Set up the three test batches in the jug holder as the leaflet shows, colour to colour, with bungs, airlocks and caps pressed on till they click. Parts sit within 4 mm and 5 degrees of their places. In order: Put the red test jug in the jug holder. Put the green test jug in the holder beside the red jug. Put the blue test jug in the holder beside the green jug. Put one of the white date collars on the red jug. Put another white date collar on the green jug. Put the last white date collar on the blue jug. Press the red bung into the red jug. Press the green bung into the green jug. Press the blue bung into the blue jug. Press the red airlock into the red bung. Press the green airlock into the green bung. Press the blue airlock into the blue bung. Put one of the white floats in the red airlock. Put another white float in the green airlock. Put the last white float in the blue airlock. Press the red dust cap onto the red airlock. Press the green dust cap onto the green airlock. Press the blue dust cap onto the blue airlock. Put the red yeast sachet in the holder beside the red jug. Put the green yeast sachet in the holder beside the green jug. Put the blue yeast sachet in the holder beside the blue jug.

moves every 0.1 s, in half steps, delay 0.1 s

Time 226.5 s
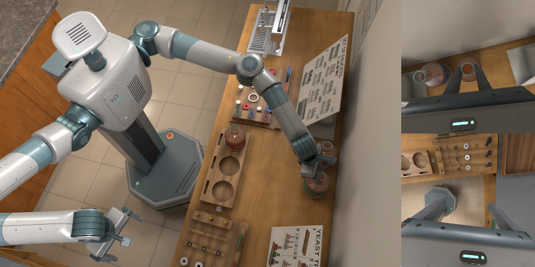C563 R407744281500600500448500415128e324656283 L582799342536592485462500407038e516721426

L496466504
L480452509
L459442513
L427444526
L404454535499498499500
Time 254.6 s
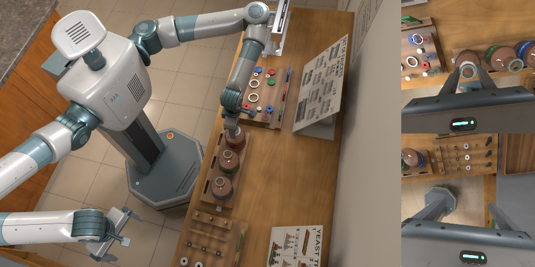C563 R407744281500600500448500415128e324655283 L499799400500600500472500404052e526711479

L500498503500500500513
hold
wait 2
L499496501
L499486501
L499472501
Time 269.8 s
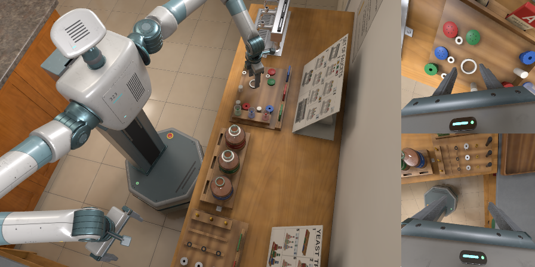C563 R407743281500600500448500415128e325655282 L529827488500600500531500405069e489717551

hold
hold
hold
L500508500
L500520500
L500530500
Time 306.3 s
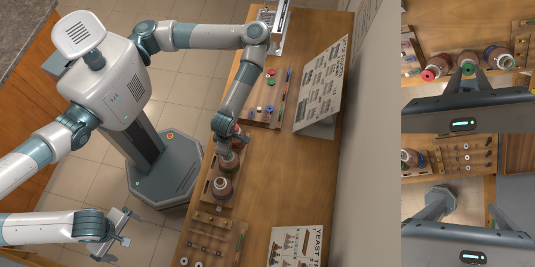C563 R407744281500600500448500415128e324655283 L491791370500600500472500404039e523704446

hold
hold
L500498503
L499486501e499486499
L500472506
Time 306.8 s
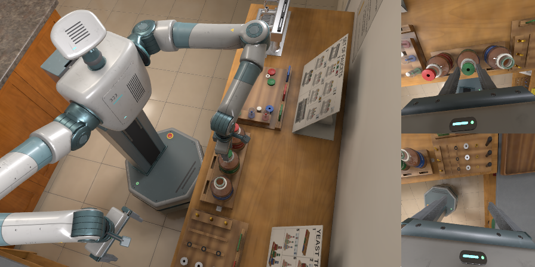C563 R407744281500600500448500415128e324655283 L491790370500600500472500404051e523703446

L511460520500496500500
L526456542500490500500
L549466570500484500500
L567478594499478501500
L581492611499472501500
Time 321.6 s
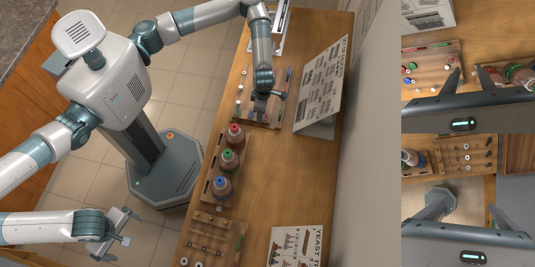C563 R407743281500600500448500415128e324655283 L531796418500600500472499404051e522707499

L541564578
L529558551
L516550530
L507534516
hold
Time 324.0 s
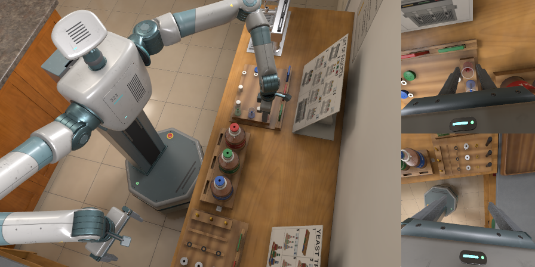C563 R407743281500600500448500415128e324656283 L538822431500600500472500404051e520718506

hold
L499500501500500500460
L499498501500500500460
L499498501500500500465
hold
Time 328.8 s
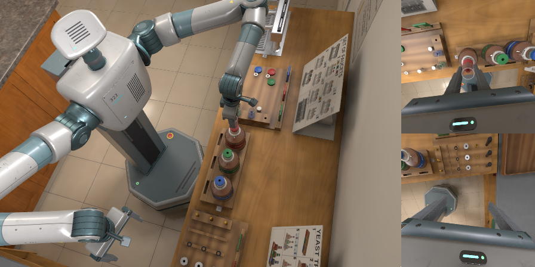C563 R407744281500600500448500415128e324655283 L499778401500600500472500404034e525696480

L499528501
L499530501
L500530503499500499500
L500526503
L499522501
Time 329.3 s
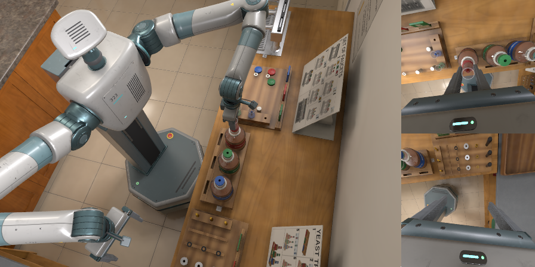C563 R407744281500600500448500415128e325655283 L499782401500600501472500404034e525699480

L499524501e501510496
hold
hold
hold
hold
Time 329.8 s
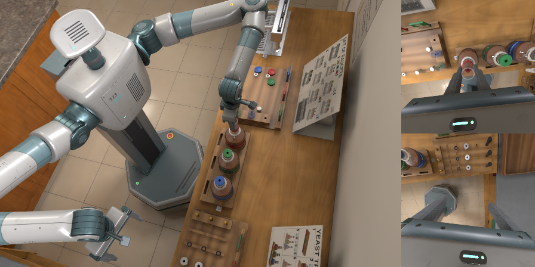C563 R407743281500600500448500415128e325655283 L499783401500600500472500404034e525699479

L500508503
L499496501
L499494501
L499494501
hold
hold
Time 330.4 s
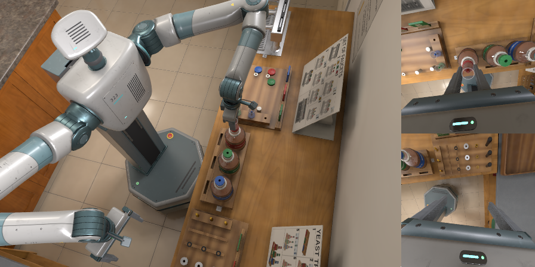C563 R407744281500600500448500415128e325655283 L499783401500600500472500404034e525699480

hold
hold
L499494501500500500512
hold
hold
hold
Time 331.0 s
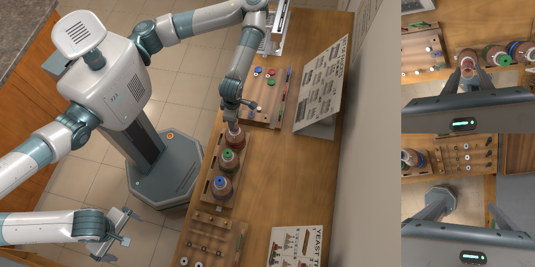C563 R407743281500600500448500415128e324655283 L499782401500600500472500404046e525698480

L500498503
L500486503
L500470503
L499450504
L500436508500500500505
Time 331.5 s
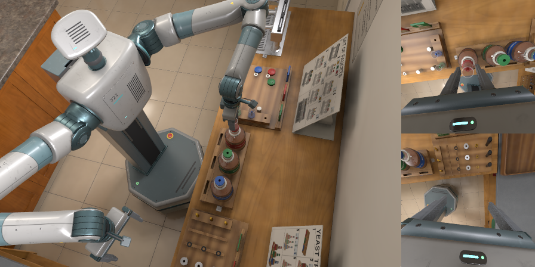C563 R407744281500600500448500415128e324655283 L499780401500600500472500404046e525697480

L504432533
L513442564e485470572
L518472599
L521508619
L518548619
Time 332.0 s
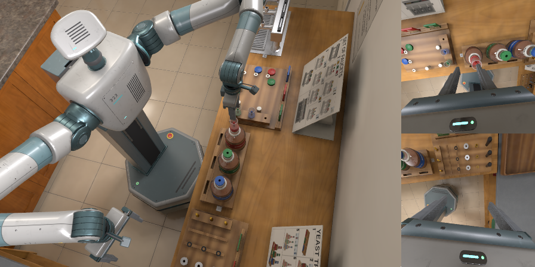C563 R407744281500600500448500415128e324655283 L501770410500600500472500404051e523692490

L513582609
L509604593e478564588
L505618583e478564579
L502622578e478560565
L502620572
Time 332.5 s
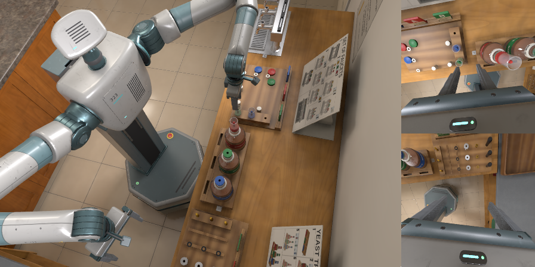C563 R407744281500600500448500415128e325655283 L504787430500600500472500404051e518702511

L500606562
L502592549
L500570531
L502550518
L500528508
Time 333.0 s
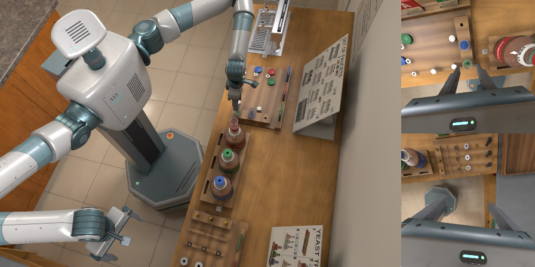C563 R407743281500600500448500415128e325655283 L504806440500600500472500404051e514713520

hold
hold
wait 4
L499500499
hold
hold
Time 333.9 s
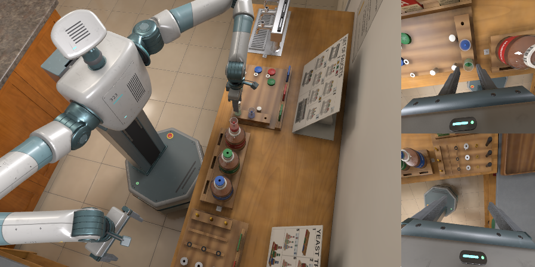C563 R407743281500600500448500415128e325655283 L505809441500600500472500404051e514714521

hold
hold
L497510500
L497524500
L497542500
L497554500
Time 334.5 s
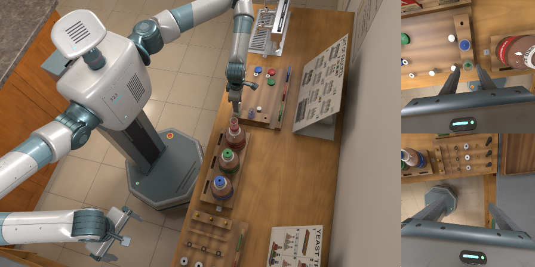C563 R407743281500600500448500415128e325655283 L504811441500600500472500404051e514715520

L499556501
L499550501
L499536501
L499522501
L499512501
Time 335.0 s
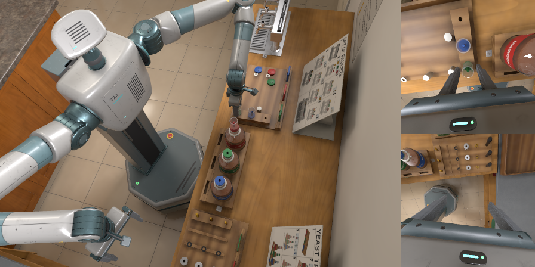C563 R407743281500600500448500415128e325655283 L504821441500600501472500404051e515720518

hold
hold
L499500501499500499460
L499498501499500499460
L499498501500500500466
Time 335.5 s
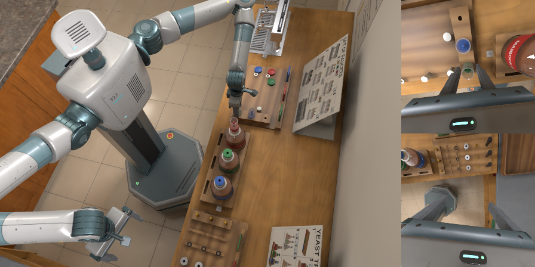C563 R407743281500600500448500415128e325655283 L504822441500600500472500404034e515721518

Le504492493
L499496501
L499484501
L499470501
L499448501
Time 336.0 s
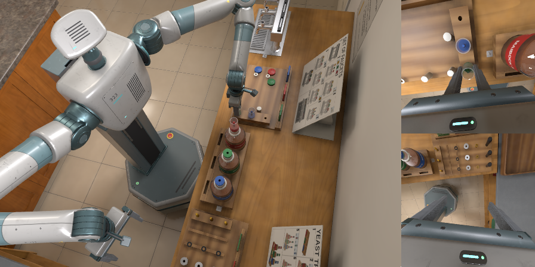C563 R407743281500600500448500415128e325655283 L504822441500600500472500404034e515720517

L497428500
L494408494
L489394486
Re506498500 L480382469e511444480
L470378454e520440457
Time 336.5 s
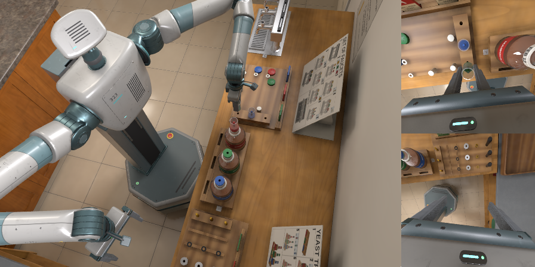C563 R407743281500600500448500415128e325655283 L504808440500600500472500404034e514714520

L461378439e526436436
L456380431e529434425
L454382424e529428414
L453388420
L454392413
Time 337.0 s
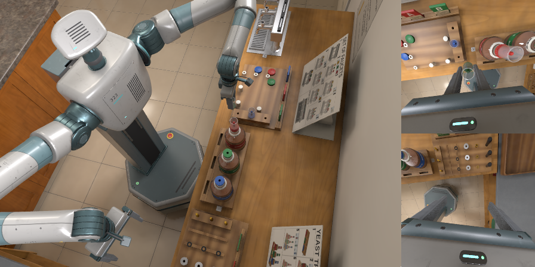C563 R407743281500600500448500415128e325655283 L497784428500600500472500404034e519701508

L457398407
L463408396e513432381
L470420386e508438373
L481442374e505452367
L489462366e502470364
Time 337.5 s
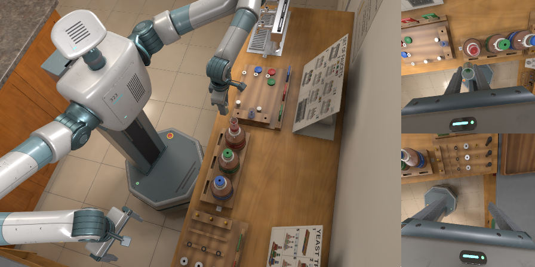C563 R407744281500600500448500415128e325655283 L490765408500600501472501404034e523688486

L499490361e499492361
L505512361e496506367
L508532373
L509546391
L507554422
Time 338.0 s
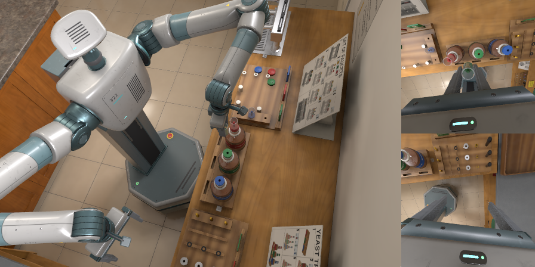C563 R407744281500600500448500415128e325655283 L489763381499600501472501404034e522685458

L504556450
L503550475
L501540490
L501528499
L500518503
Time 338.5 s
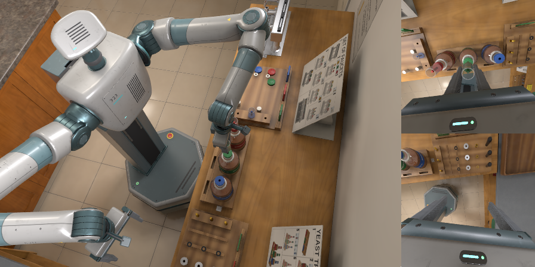C563 R407744281500600500448500415128e325655283 L491773370500600501472501404034e522691448

L500510503
hold
hold
hold
hold
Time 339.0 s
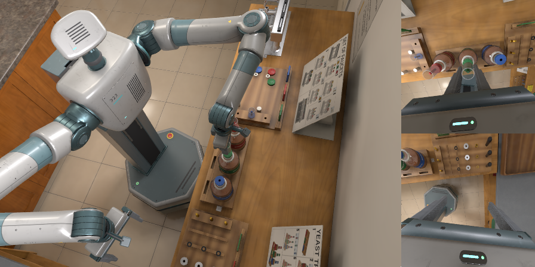C563 R407744281500600500448500415128e324655283 L491775370500600500472500404034e522693447

hold
hold
L499498504
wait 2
L499500504
L499504504
L500510503
L500512503
L500510503
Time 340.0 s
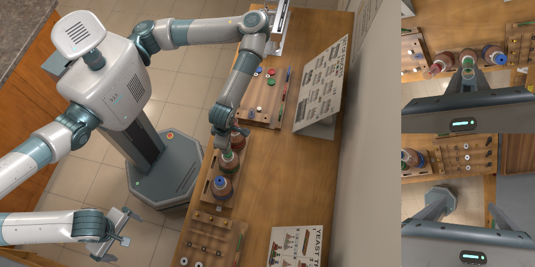C563 R407744281500600500448500415128e325655283 L491776370500600500472500404034e522693448

hold
hold
hold
hold
L500508503
L500518503
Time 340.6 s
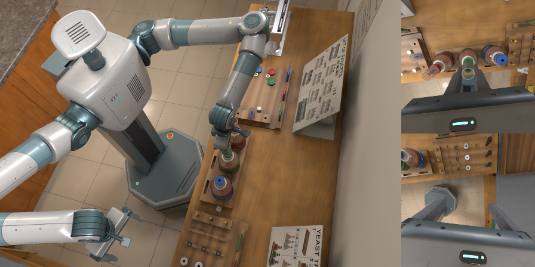C563 R407744281500600500448500415128e325655283 L491777370500600500472500404034e523694447

L500528503
L500530503
L499528504e501514496
L499526504e500510494
L497520503e500510494
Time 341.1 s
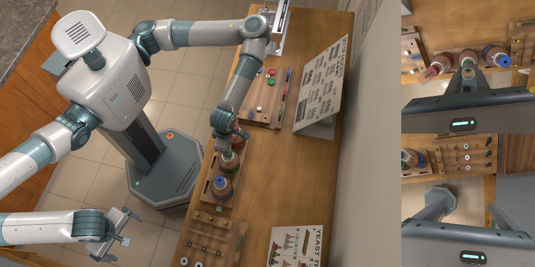C563 R407744281500600500448500415128e325655283 L491783370500600500472500404034e523697447

L499522501
L500522503
hold
hold
hold
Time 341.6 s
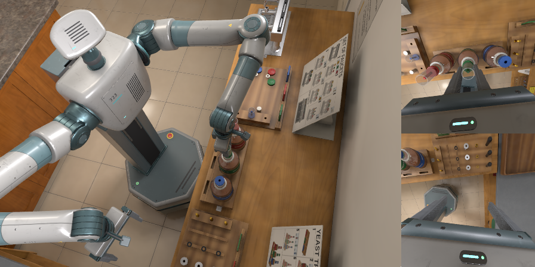C563 R407744281500600500448500415128e325655283 L491783370500600500472500404034e523697447

L499506504
L499496504
L499494504
hold
hold
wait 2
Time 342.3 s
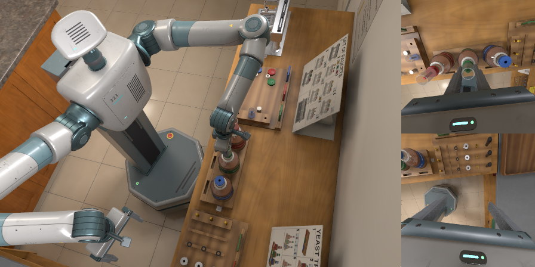C563 R407744281500600500448500415128e325655283 L491783370500600500472500404034e523697447

hold
L500494503500500500512
hold
hold
hold
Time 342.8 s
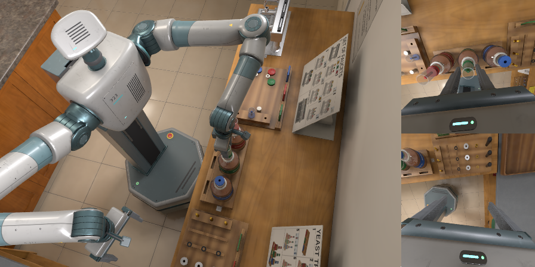C563 R407743281500600500448500415128e324655283 L491782370500600500472500404046e523697447

L500492503
L499478501
L499458501
L497438503
L511430517500500500505
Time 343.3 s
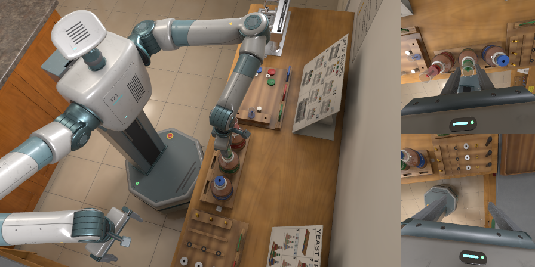C563 R407744281500600500448500415128e325655283 L491779370500600500472500404046e523695447

L536434538
L561454563e509476582
L581478589
L588504604
L586526613
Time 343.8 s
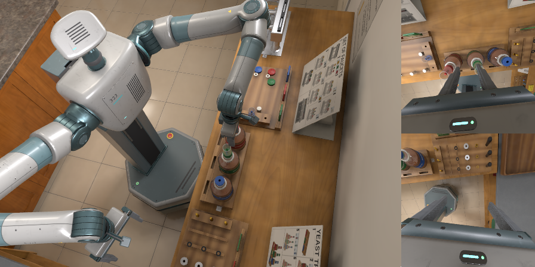C563 R407744281500600500448500415128e325655283 L500769380500600500472500404051e523690459

L576546617
L560562618e501542622
L547574620e495542619
L535580621
L528584623
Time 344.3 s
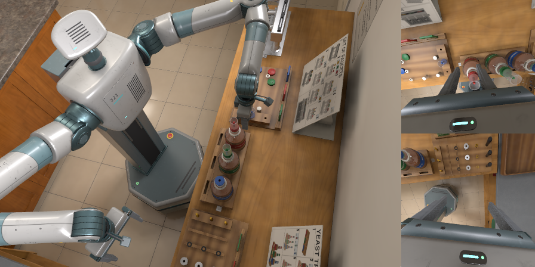C563 R407744281500600500448500415128e324655283 L514780402500600500472500404051e525697483

L522586623
L522586623
L523584619
L522582606
L519578586e474534569
